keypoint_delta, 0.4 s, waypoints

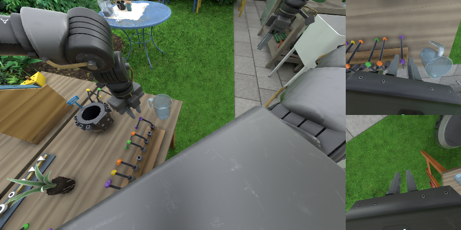R 429 290 587, -12 99 6, -45 0 -89, 16. L -154 394 262, 3 100 0, 56 -1 83, 24. Base. Camera 553, 0 84 54, 100 0 0

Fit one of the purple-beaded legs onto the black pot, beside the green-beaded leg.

R500500500 L555500480488502504513500492 B500500500
